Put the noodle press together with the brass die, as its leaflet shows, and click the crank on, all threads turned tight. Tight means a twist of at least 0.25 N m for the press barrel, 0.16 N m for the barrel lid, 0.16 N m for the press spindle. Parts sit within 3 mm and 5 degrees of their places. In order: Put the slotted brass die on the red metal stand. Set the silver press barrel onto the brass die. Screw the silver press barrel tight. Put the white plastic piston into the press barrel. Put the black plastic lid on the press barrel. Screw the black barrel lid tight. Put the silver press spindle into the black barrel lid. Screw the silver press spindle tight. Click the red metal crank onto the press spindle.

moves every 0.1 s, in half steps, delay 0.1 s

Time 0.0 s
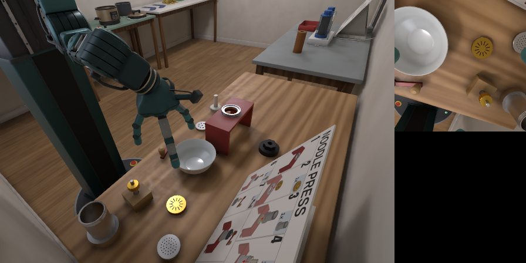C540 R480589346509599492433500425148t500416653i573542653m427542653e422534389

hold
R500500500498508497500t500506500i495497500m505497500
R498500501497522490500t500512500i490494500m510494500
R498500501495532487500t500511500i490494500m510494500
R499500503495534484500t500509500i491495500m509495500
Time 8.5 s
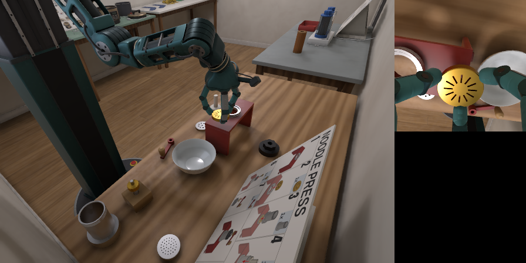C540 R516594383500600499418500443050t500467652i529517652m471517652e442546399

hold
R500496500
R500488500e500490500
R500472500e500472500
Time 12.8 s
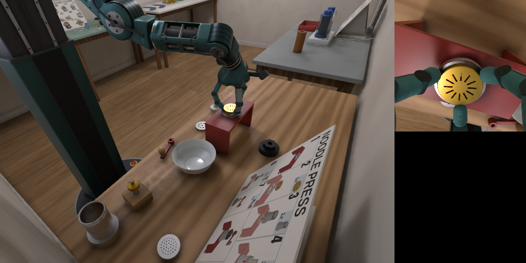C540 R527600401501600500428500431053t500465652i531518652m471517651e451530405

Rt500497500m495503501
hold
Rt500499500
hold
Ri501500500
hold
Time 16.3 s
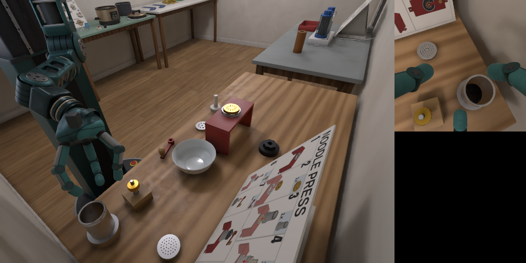C540 R442591315526576440404525490071t500456652i538522652m462522652e398551412

R478498478506506503500
hold
hold
hold
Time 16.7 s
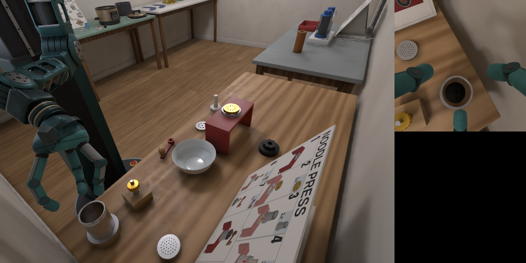C540 R437591311522579443403524495071t500456652i538522652m462522652e399550409

hold
R502514496523502507500
R503526494547506517500
R504532491555506519500
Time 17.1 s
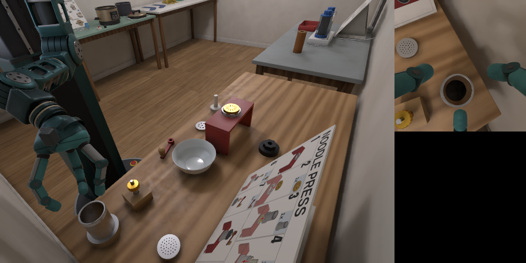C540 R438592311520583448402522497071t500456652i538522652m462522652e399550406

R502534492557506518500
R502532492555506519500
R501526495551506519500
R501514497532504511500
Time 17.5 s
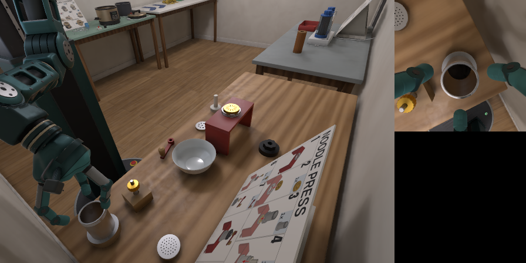C540 R438600310505599486400506507071t500456652i538522652m462522652e404544385

hold
hold
hold
R501514502500492500500
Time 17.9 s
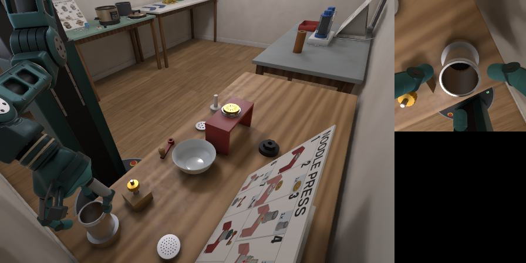C540 R438602310500600500400500510071t500456652i538522652m462522652e406539376

R501530502500486500500
R500542500499490498500
R500546500
R500544500
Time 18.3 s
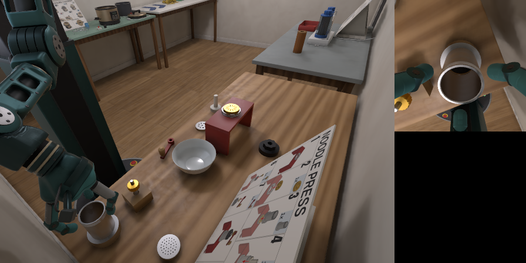C540 R438609311500600500400500503071t500456652i538522652m462522652e407538374

R500538500
R500530500
R500522500
R500514500
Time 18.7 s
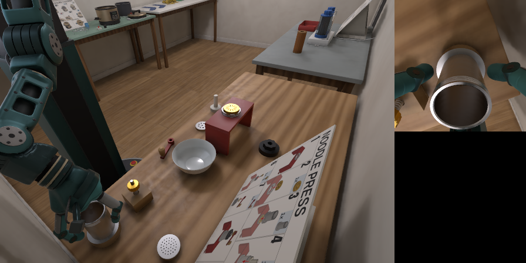C540 R438616311500600500400500503071t500456652i538522652m462522652e407536372

hold
hold
hold
Rt500505500i496498500m504498500
hold
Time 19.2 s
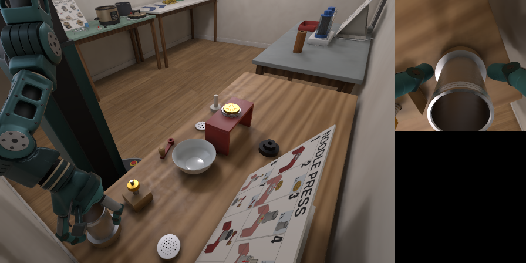C540 R438618311500600500400500503071t500456652i538522652m462522652e407536371

Rt500505500i496498500m504498500
Rt500505500i496498500m504498500
Rt500505500i496498500m504498500
Rt500505500i496498500m504498500
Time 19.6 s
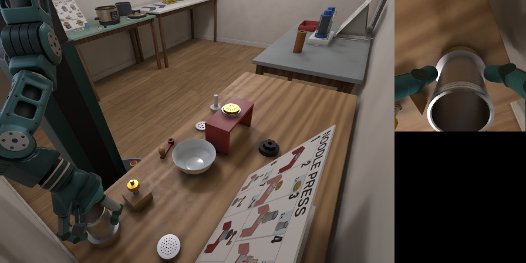C540 R438618311500600500400500503061t500462652i534520652m466519652e407536371

Rt500505500i496498500m504498500
Rt500499500i501500500m501500500
Rt500506498i492496498m508496498
R500500500t500513495i484491494m516491494
Rt500519494i477487491m522487491
Rt500518494
R500492500
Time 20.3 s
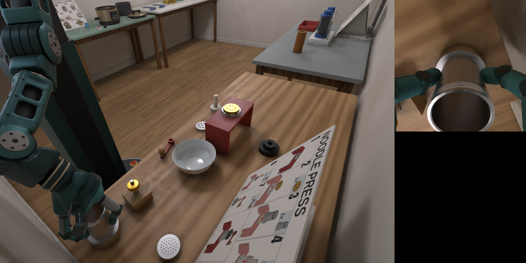C540 R438618311500600500400500503051t500467652i530517652m471517652e407536371

R500478500
R504460502500494500500
R507444508500486500500
R517430518500478500500
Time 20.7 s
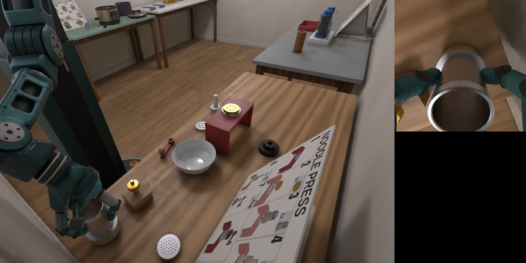C540 R438612311501600500400501500051t500467652i530518652m471517652e407537373

R534422534500470500500
R549424548500466500500
R559434561501466502500m518489492
R566444566501466502500
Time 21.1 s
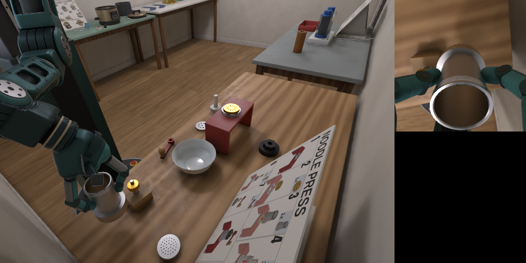C540 R446597319500600499403500477051t500466652i531518652m472516652e409540378

R568454569500466500500
R568460569502466499500
R571464570502466499500
R573470573502466499500i478486490
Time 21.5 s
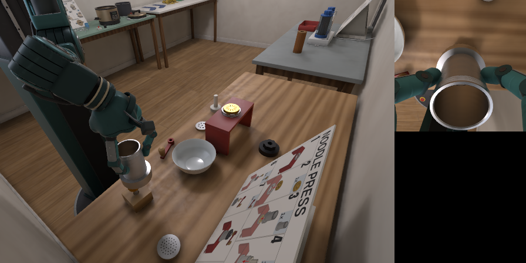C540 R461587335500600499412500453051t500466652i531518652m472516652e415541384

R574474575502466499500i478486490
R574476575500466500500i478486490
R573478573500466500500i478486490
R573480573502466499500i478486490
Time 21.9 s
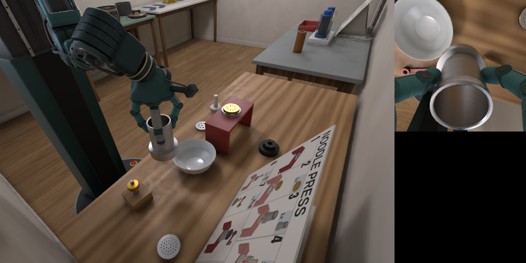C540 R479581353500600499429499429051t500466652i531518652m472516652e425541389

R573482573502466499500i478485490
R574484575502466499500i478485490
R576486574500466500500i479485490
R574488575500466500500i479485490
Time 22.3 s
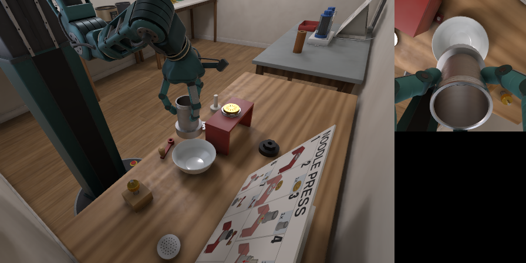C540 R496578369500600500450499413051t500466652i531518652m472516652e435537392

R574488575502466499500i479485490
R574488575502466499500i479485490
R574490575502466499500i479485490
R572492572501466497500i479485490
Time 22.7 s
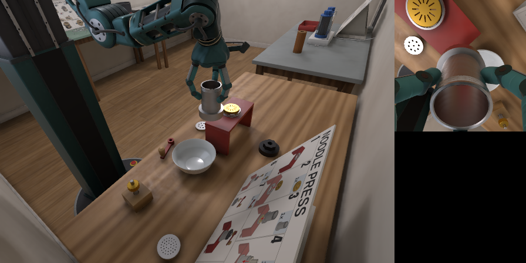C540 R512576386499600500475500403051t500466652i531518652m472516652e449530396

R568494569499468498500i479484490
R560496562500472500500i479484490
R550496550502478499500i479484490
R532496530501486497500i479484490
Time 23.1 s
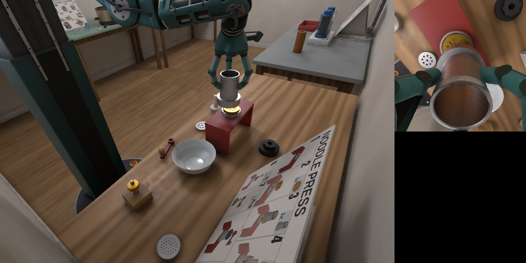C540 R526576400499600500496500400051t500466652i531518652m472516652e462519400

R512496512i479484490
R501496502i479484490
Ri479484490
R500498500500500500500i479484490
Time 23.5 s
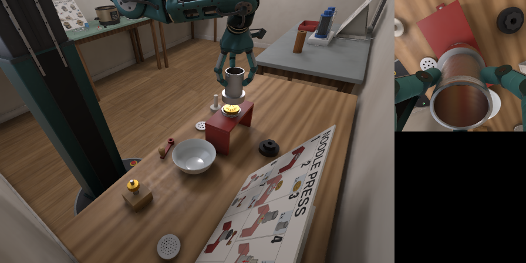C540 R527575401500600500498500400051t500466652i531518652m472516652e463517401

Ri479484490
R500498500i480483490
R497506499500494500500i480483490
R493522500500486500500i480483490
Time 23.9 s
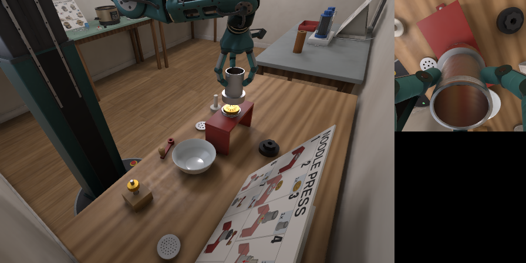C540 R527576401500600500499500400051t500466652i531518652m472516652e463517401

R495530499500482500500i480483490
R497530499500486500500i480483490m518490493
R500524500500492500500i480483490m518490493
R500518500500496500500i480483490m518490493
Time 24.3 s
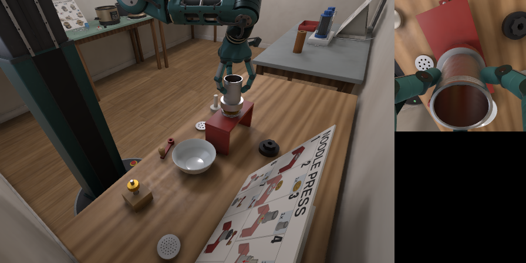C540 R526583401500600500510500401051t500466652i531518652m472516652e465514401

R500514500i480483490m518490493
R497512499i480483490m518490493
R498508501i480483490m518491493
R500504500i480483490m518491493
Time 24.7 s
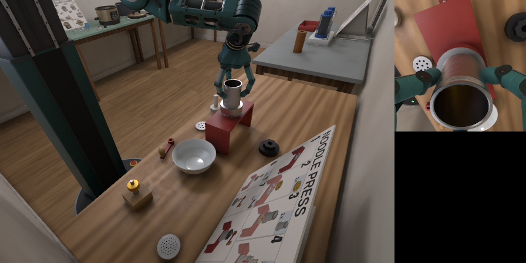C540 R526586401500600500511500401051t500466652i531518652m472516652e466512401

R502502499500508500500i480483490m518491493
R500500500500524500500i480482490m517491493
R498500501500548500500i480482490m517491493
R498498501500576500500t501518494i480482490m517491493
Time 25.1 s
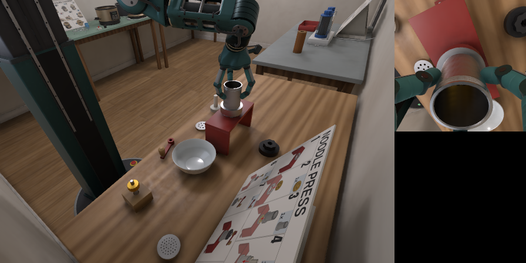C540 R527587401500600500498500400051t500466652i531518652m472516652e465515401

R498498501499594498500t501518494i480482490m517491493
R499498503499600498500i480482490m517491493
R499498503500600500500i480482490
R499498503500600500500t501518494i480482490m517491493
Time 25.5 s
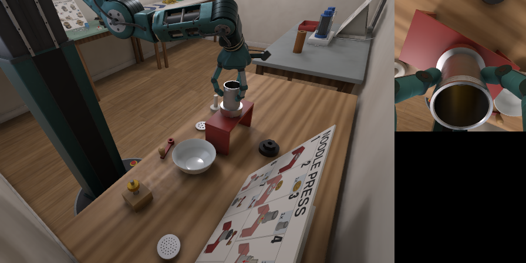C540 R527587402500600500434500425051t500466652i531518652m472516652e452529405

R499498503499602498500t501518494i480482490m517491494
R499498503499600498500t501518494i480482490m517491494
R501496502500576500500t501518494i480482490m517491494
R501496502500538500500t501518494i480482490m516491494
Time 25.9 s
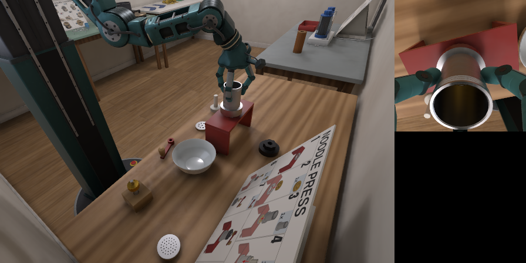C540 R527587402500600501400500493051t500466652i531518652m472516652e444537411

Rt501518494i480482490
Ri480482490
Rt501518494i480482490m516492494
R500498500t500509497i490490496m508496497
R501496497498498501500t500499500i499500500m501500500
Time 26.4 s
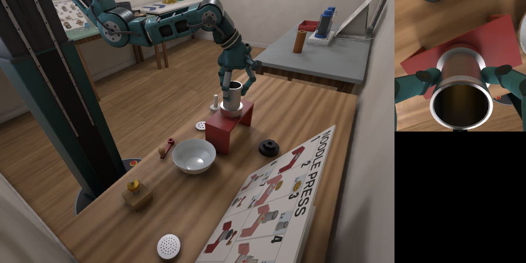C540 R527587402500600500400500498051t500466652i531518652m472516652e444537412

R501496497498494501500i501500500m499500500
R501498497498490501500t500499500i501501500m499501500
R501502497500476504500t500498500i501501500m499501500
R502506499499454510500t500497500i502501500m499501500
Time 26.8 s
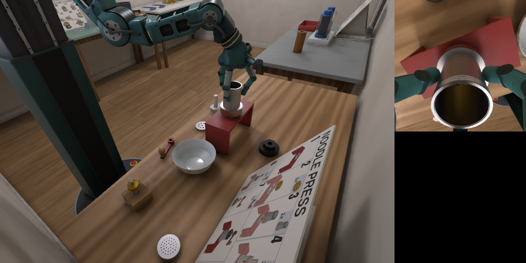C540 R527587402500600500400500493056t500465652i533519653m470518652e445536411

R500510500494428517500t500492500i506504500m492505500
R501514502489406520500i505503500m491505500
R502516503486392520500m493504500
R500514504484386516500t500498500m498501500
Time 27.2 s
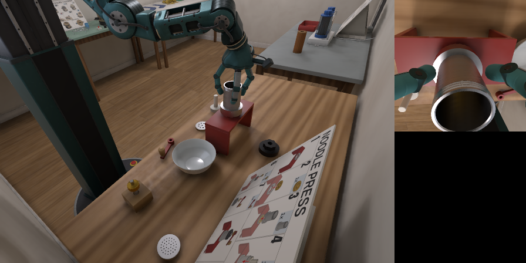C540 R527589401490599492417487446069t500458652i537522653m463521652e453529409

R499508503487384510500
R498502504495384503500
R496500500500384500500
R496500498500386500500
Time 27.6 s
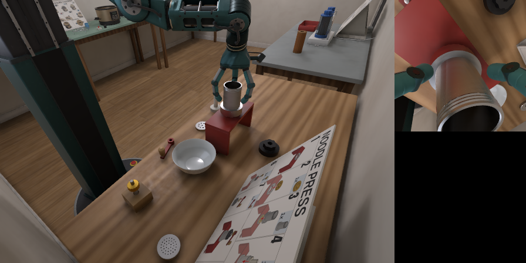C540 R527591402497597476489476404072t500456652i538522653m461522652e462520409

R498500497500386500500
R499498498500386500500
R499498498500386500500
R499500498500386500500
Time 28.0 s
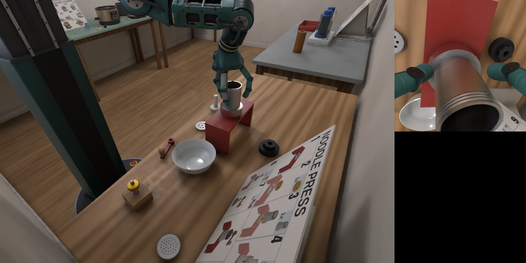C540 R527591401517597482566475429072t500456652i538522653m461522652e465517409

R499500498500386500500
R499500498501386502500
R501500497500384500500
R503498498500384500500
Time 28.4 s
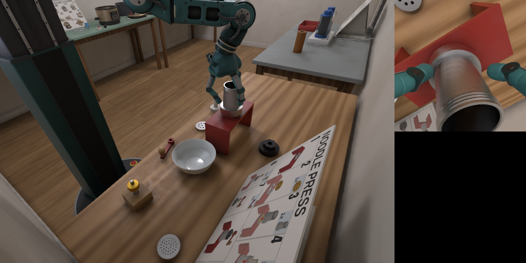C540 R527591401524597501597476504072t500456652i538522653m461522652e466515410

R502500499498386501500
R502500499498386501500
R502500499500386500500
R502500499500384500500
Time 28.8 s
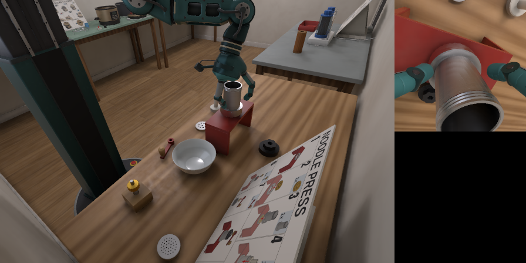C540 R527591401515597519559476577072t500456652i538522653m461522652e465517411

R502500499499384498500
R504500502500386500500
R502500503500386500500
R502500503500386500500
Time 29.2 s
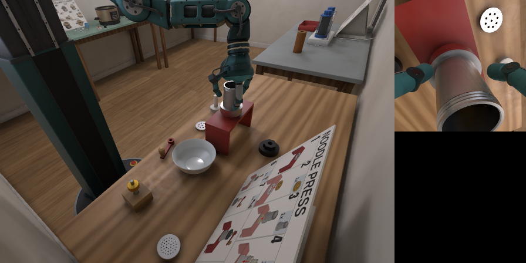C540 R527591401494597524479476595072t500456652i538522653m461522652e462521412

R501502502500386500500
R503500501502386499500
R502500499501410497500
R499500498499458498500
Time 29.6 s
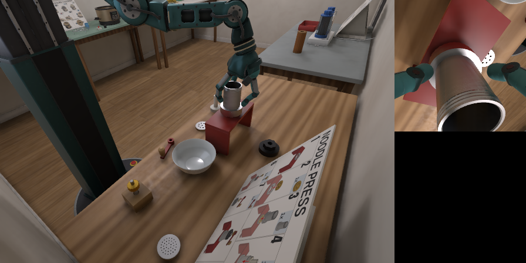C540 R528591402477597510411475537072t500456652i538522653m461522652e460524411

hold
R500500500500500500500
R500500500
Rt500505500i496497500m504498500
hold
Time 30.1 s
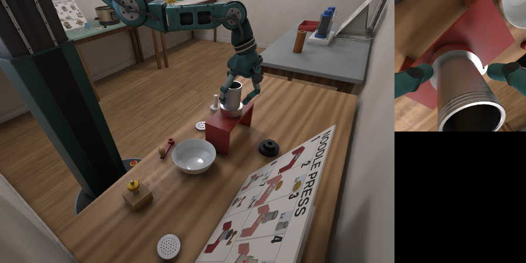C540 R528591401477597507407476528072t500456652i538522653m461522652e459524411

Rt500505500i496497500m504497500
Rt500505500i495497500m504497500
Rt500505500m504497500
Rt500505500i495497500m504497500
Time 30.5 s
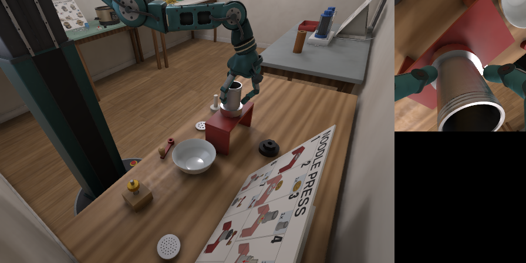C540 R527591401477597507407476528061t500462652i533519653m466520653e459524411

Rt500499500i499500500m504497500
Rt500499500m504497500
Rt500505499i494497498m505497499
Rt500512497i486492495m512493495
Rt500517495i479488492m519489492
Ri479488492m519489492
